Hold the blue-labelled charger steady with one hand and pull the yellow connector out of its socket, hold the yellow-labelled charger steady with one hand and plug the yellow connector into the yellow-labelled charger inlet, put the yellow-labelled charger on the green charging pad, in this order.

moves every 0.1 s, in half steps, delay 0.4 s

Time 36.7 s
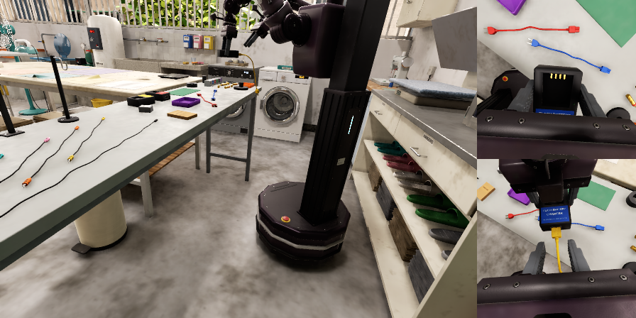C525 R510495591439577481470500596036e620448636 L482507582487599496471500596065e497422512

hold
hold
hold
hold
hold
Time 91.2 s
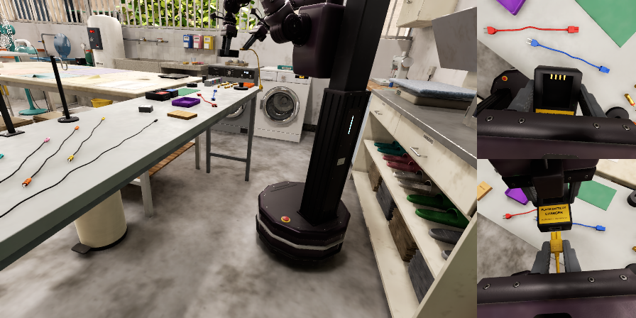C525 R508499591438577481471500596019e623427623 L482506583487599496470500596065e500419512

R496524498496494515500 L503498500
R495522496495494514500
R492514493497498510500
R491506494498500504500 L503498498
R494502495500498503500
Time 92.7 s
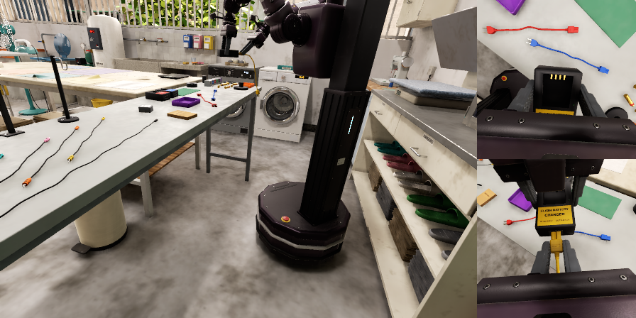C525 R504504590433571477468501595019e621433627 L482506583487599496470500595065e500419512

R498496497
hold
hold
R492494493 L511498502500502497500
R487494492 L514500502502502496500
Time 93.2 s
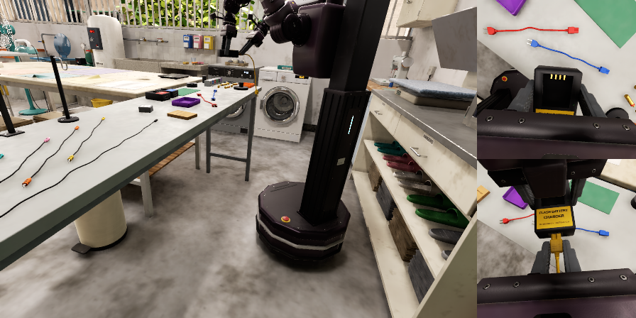C525 R503505589435574481472500596019e618431624 L482506583486599496470500595065e500419512

R482496493498500504500 L517500502502500496500
R478494491 L520500503
R477492490499500508500 L524498505502502493500
R477492490 L525498506
R480492490
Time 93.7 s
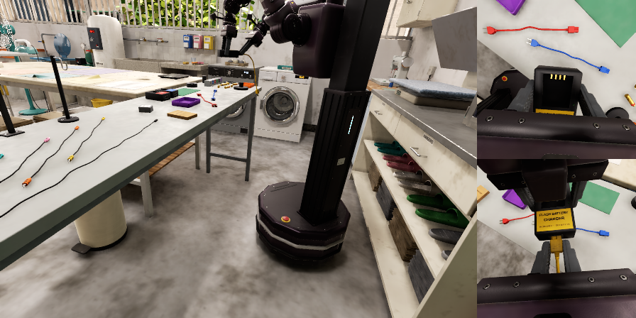C525 R502505589436574481472500596019e617432624 L482507583487599496470500595065e500419512

hold
R490490493498500507500 L515496504502502496500
R496490495498500504500 L507496500502502499500
R503490498498500501500 L500496497498502501500
R509492498500500500500 L495496496
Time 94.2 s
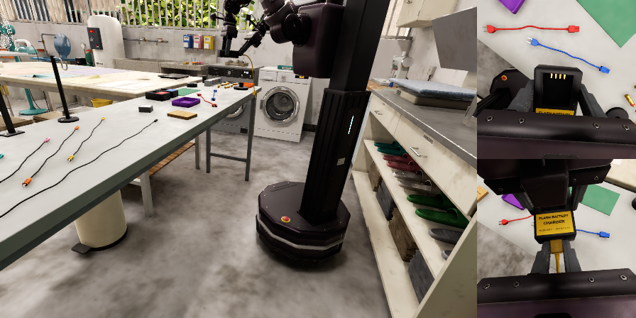C525 R501505589435574481472500596019e616432623 L483507583487599496470500595065e499419512

L496498498500500503500
R507496500e500496497 L499500498
Re500496497 L500500497
L500500497
hold
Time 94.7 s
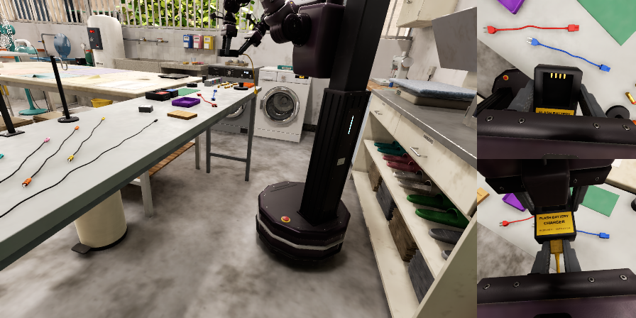C525 R501504588435574481472500596019e616432623 L483506583488599496471500596065e500419512

hold
hold
hold
hold
hold
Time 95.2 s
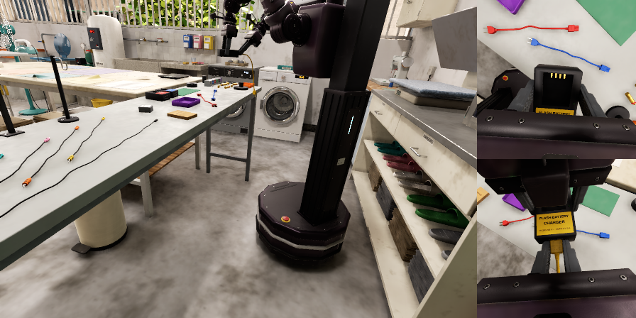C525 R501505588435574481472500596019e616431623 L483506583488599496471500596065e500419512

hold
hold
hold
hold
R504498499
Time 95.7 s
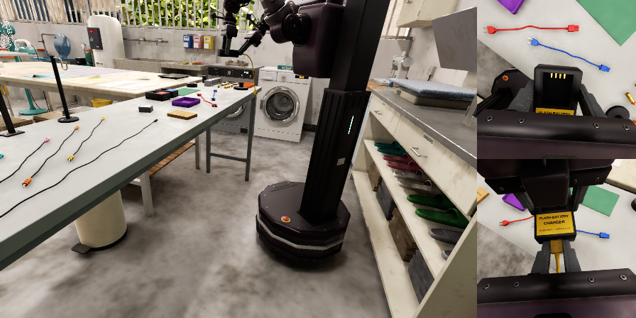C525 R501505588435574481472500596019e616431623 L483506583488599496471500596065e500419512

hold
R504498499
hold
R504498499
hold
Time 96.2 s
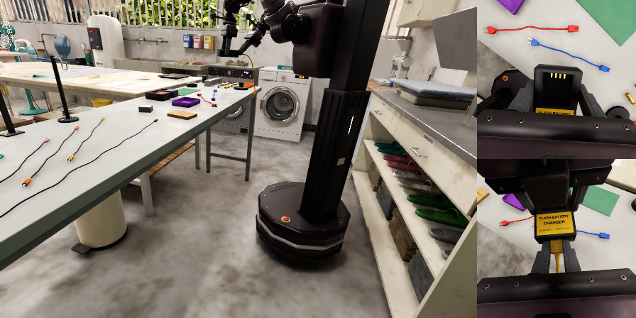C525 R501505588435574481472500596019e616431623 L483506583487599496471500596065e500419512

hold
hold
R504498499500500500517
hold
hold
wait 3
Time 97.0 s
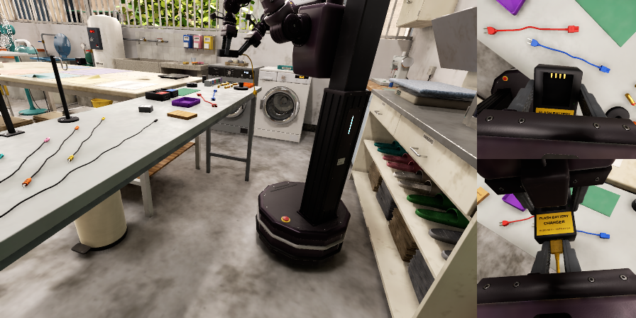C525 R500505588435574481471500596019e616431623 L482506583487599496471500596065e500419512

R504494499
R517480502
R533462507
R548444514
R558434517
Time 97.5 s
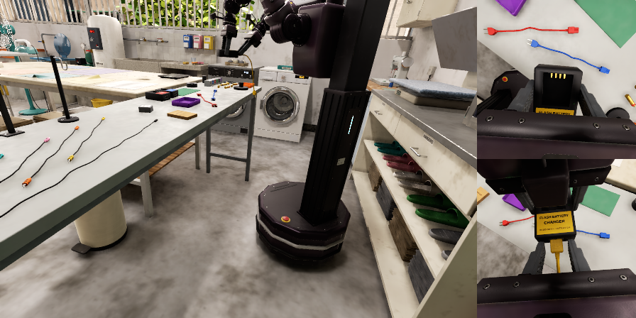C525 R501505588435574481472500596036e616431623 L482507583486599496471500596065e500419512

R555436513
R548448511
R534462509
R525474506
R513486500
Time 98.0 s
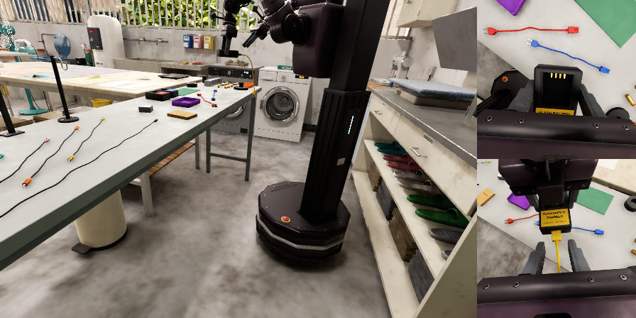C525 R511492592435574481472500596036e631426625 L482506583486599496471500596065e500419512

hold
hold
hold
hold
L490478500502506499500
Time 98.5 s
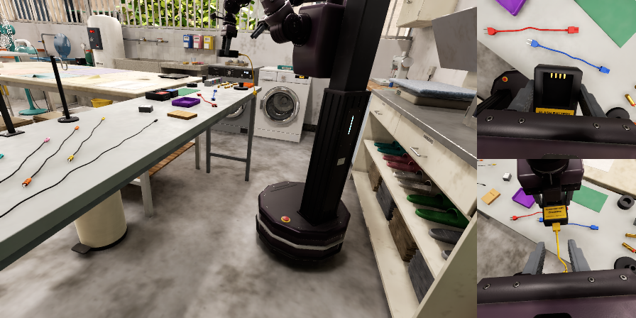C525 R518484594435574481472500596036e638424625 L482507583486599496471500596065e500419512

L474460499502512499500
L456450501500518500500
L440450503498526501500e500498510
R503498500 L428462504500532500500e489506516
L418480504500534500500
L415490504501536502500
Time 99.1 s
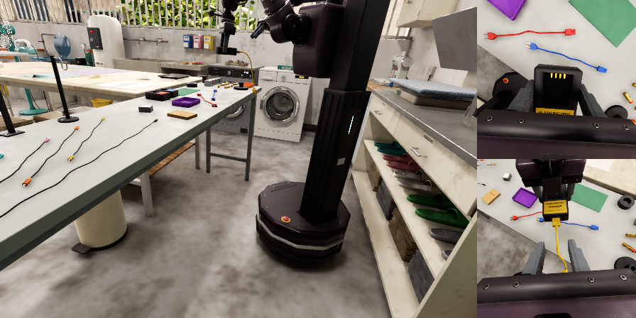C525 R518484593435574481472500596036e638424625 L478501583487599497477500597065e502417511

L415496504501536502500e482512526
L416504505501534502500e471520532
L419516506500530500500e473522538
L424530509500524500500e469530541
L432542513501516502500e463538541
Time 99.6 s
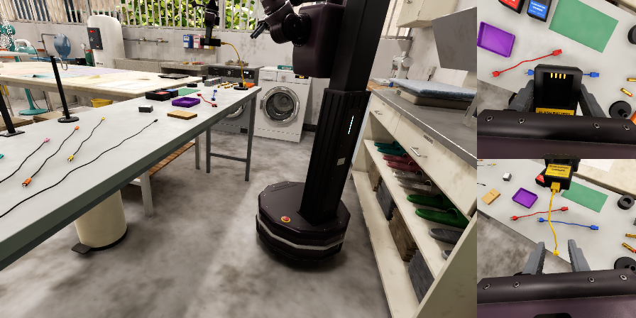C525 R518484594435574481472500596036e638424625 L456495584487599501508500600065e499419516

L441556515501508502500e465540539
L449564516e463546541
L452566516e463552541
L455568517e470550543
L458572514
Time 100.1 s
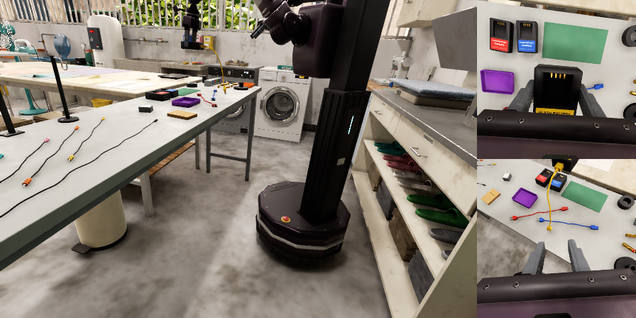C525 R518484594435574481472500596036e638424625 L434503587487599504530500595065e491427525

L465574514
L471576512
L474580509
L480582507
L486582505
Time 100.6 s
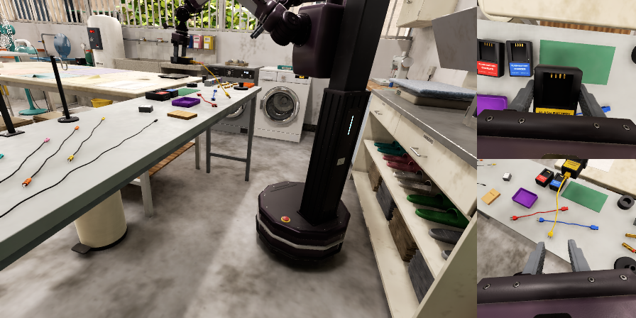C525 R518484594435574481472500596036e638424624 L420523591487599504531500595065e483440536

L492578503
L497572502
L503554500
L506534501
L506516501
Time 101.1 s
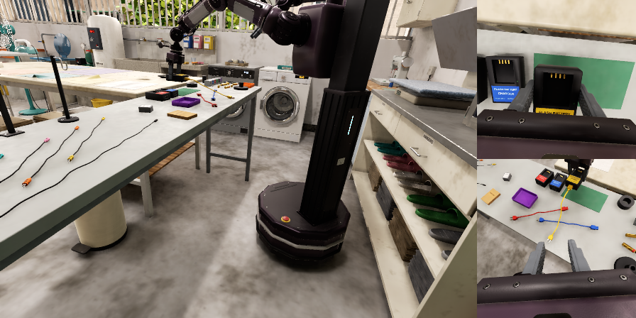C525 R518484594435574481472500596036e638424624 L413546593487599504531500595065e479453542

hold
hold
hold
L503498498498500501514
L503498498498500501513
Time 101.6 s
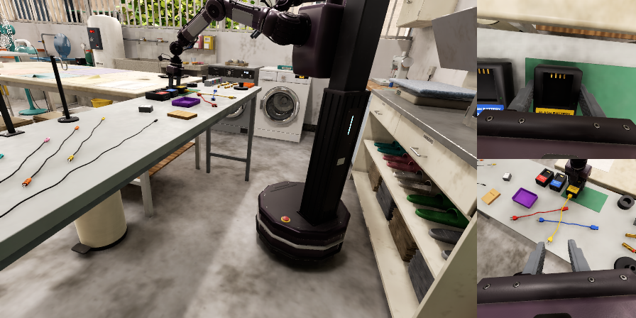C525 R518484594435574481472500596036e638424624 L412557594487599505531499595065e478458544

hold
hold
hold
hold
L504486499
L504470499
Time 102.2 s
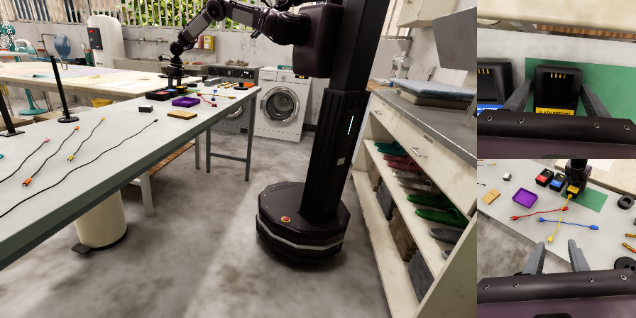C525 R518484594435574481472500596036e638424624 L413557594487599504531500595078e478458545

L506450498
L508432497
L508426497
L508432497
L506446498500500500500
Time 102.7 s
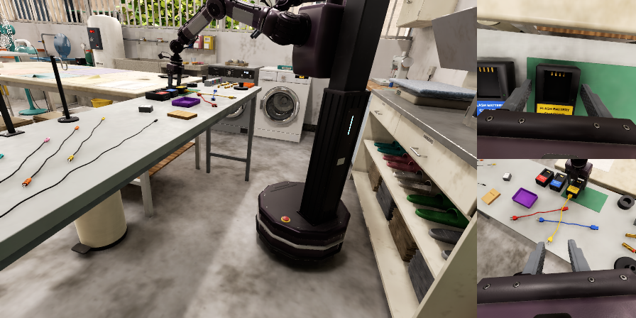C525 R518484594435574481472500596036e638424625 L413552594487599504531500595078e478455543

L506462498
L505476496
L503488498
hold
hold
